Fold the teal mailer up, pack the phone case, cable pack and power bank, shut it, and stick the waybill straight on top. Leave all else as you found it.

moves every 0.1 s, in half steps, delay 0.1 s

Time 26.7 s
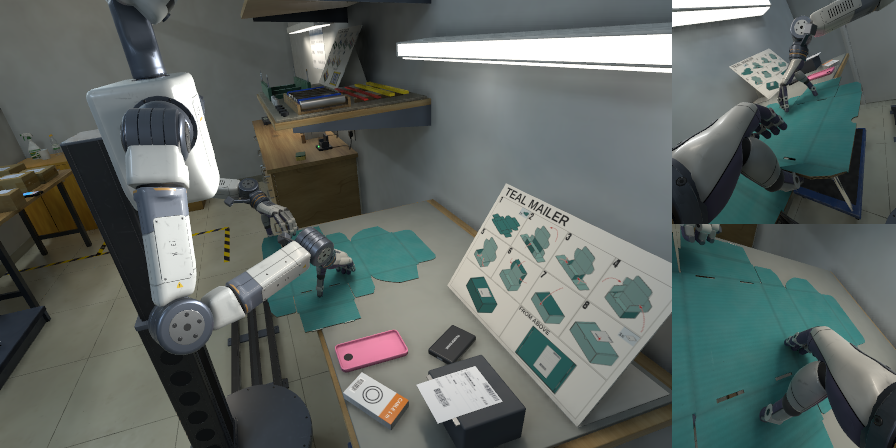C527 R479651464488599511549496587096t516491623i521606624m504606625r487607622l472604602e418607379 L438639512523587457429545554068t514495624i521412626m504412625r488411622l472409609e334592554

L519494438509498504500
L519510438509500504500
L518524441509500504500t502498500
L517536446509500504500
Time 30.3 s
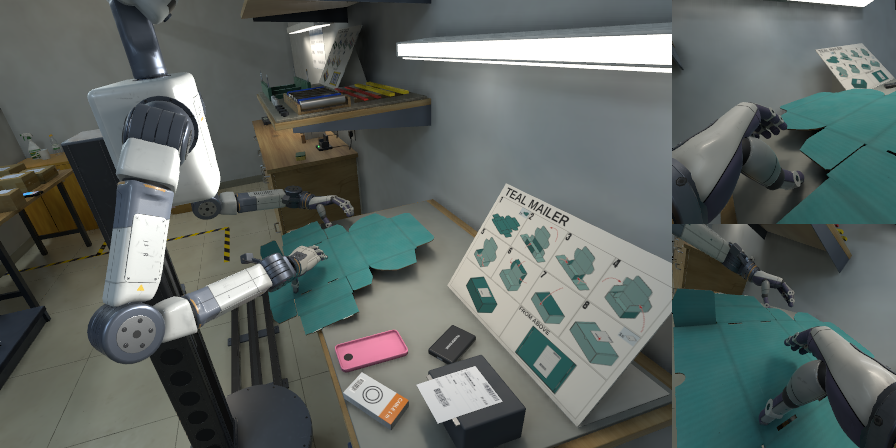C527 R461648472502589546545458579096t515488623i521606624m504606626r487607622l472604602e401599368 L487646546551568446423563507067t515494625i521412626m504412625r488411622l472409609e373613543

Rt499500499
hold
Rt499499499 L502500495
Rt499497499 L505500484
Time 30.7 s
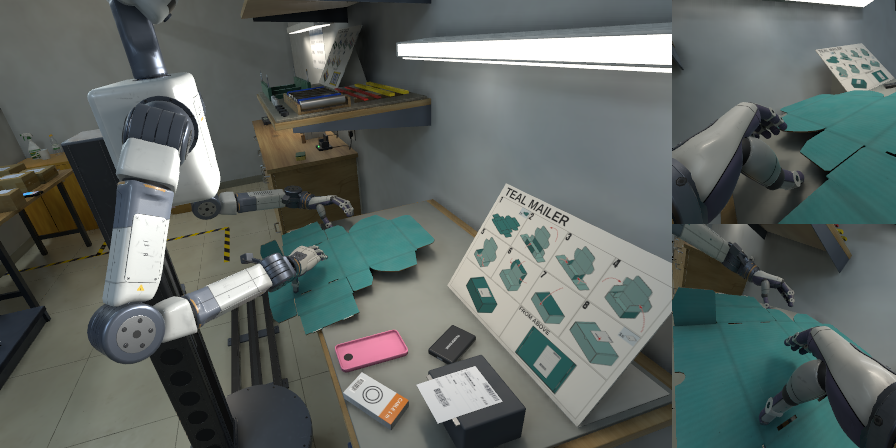C527 R461648473502589546545458579096t516489622i521606624m504606626r487607622l472604602e401599368 L487646546551568446423563507067t515494625i521412626m504412625r488411622l472409609e373613542

Rt498495498 L507502471
Rt498496498 L508502468e496498505
R504494498 L507500474e492496515
R510476497495500503500 L504500486
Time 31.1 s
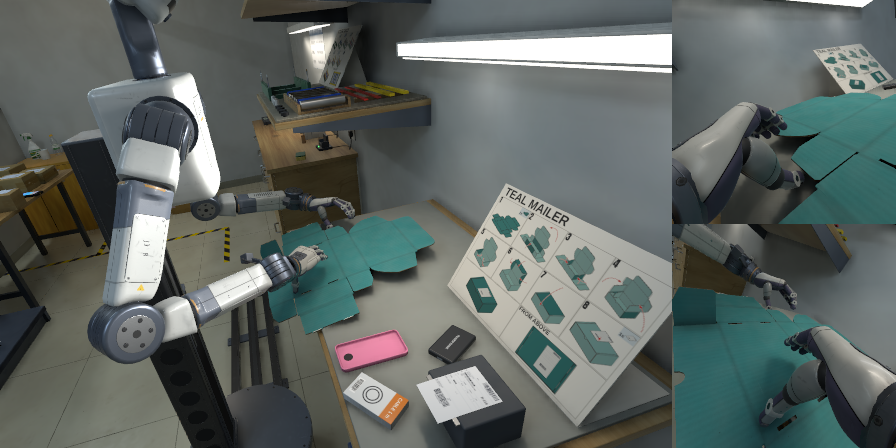C527 R461648472502589546545458579096t515486621i521606624m504606626r487607622l472604602e401599368 L489646540550568446423563507067t515494625i521412626m504412625r488411622l472409609e372613543

R524470494488500507500 L502500495
R539486488476500510500t500501501
R551504482469500514500t501503502 Lt500501499
R555514480467500515500
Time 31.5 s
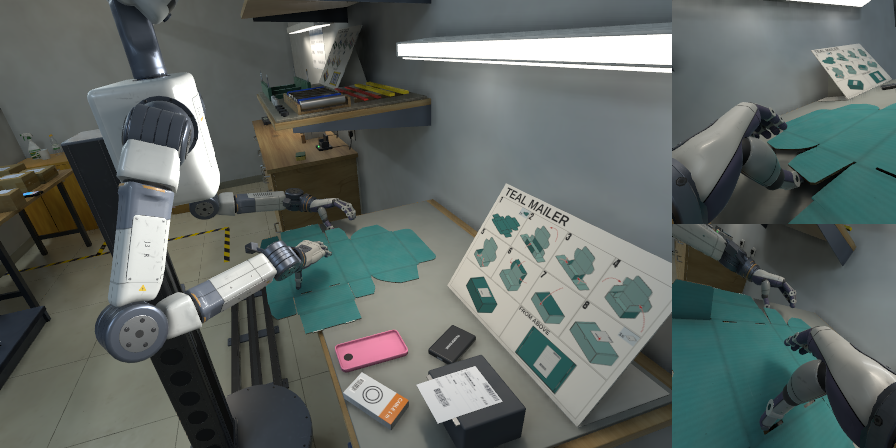C527 R467644470497594535547470583096t514485621i521606624m504606626r487607622l472604602e405603373 L489646539551568446423563507067t515494625i521412626m504412625r488411622l472409609e372613543

R556518482469500514500
R550524483470498511500
R540528486473498510500
R521530493
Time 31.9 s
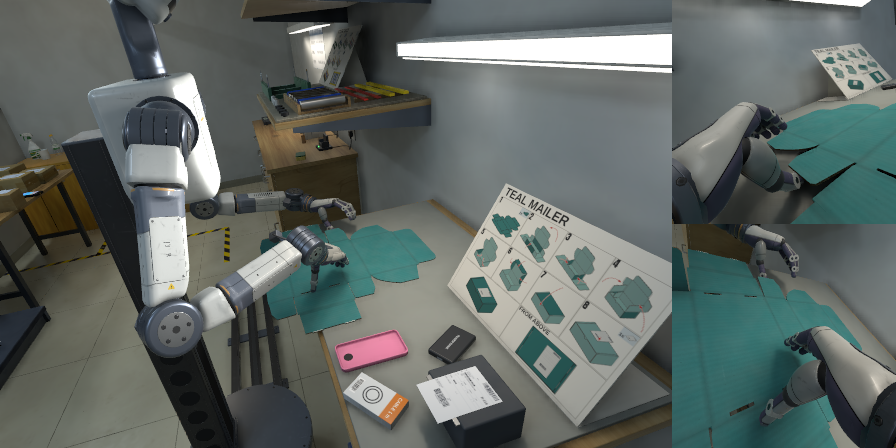C527 R477649465487598513548494587096t514488623i521606624m504606626r487607622l472604602e418607379 L489646539551568446423563507068t515495624i521412626m504412625r488411622l472409609e372613543

R506528499496500502500 L502494492502502504500
R497518499 L507478476509504509500t500500501
R496516497 L514462459516506512500
L518456448518506513500
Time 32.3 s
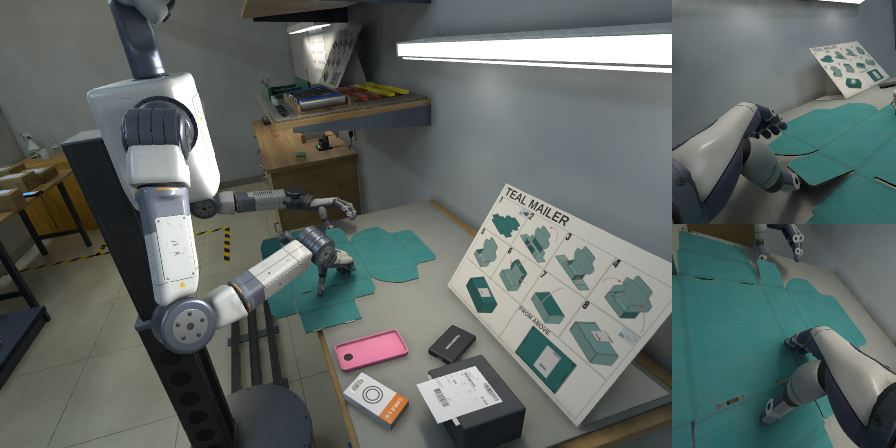C527 R479652465487599511548496587096t514488623i521606624m505606625r487607622l472604602e419607379 L489643536547572448420560511069t514496624i521412626m504412625r488411622l472409609e372612547

R499514498496500505500m499500501 L518460445516506512500
Rt501500500 L520472440515504510500t502498500
Rm498501501 L520488435515504510500
L521504432514504513500t502498500
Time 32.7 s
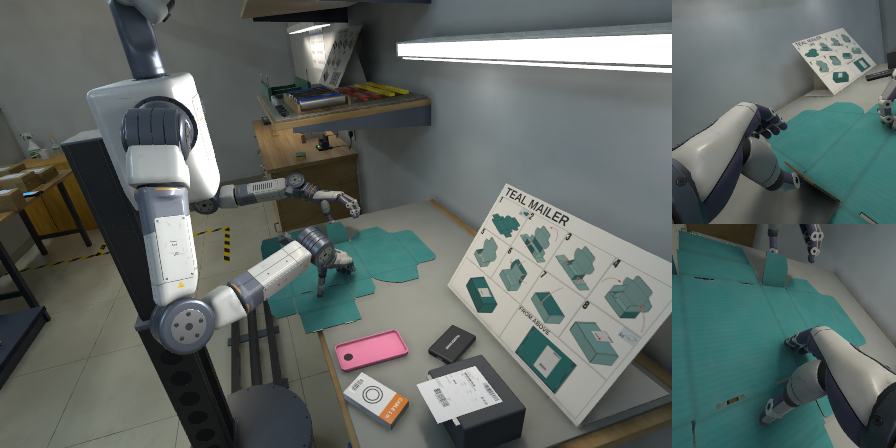C527 R479652465487599511549496587096t515487623i521606624m505606625r487607622l472604602e419607379 L493636524538581456416551521068t514495624i521412626m504412625r488411622l472409609e375612548

L520518435514504513500t502498500
Rt500501500m497500502 L520532440515504510500
L517542450515504510500t503498500e528506476
L513548464513504511500t502499500e526502493
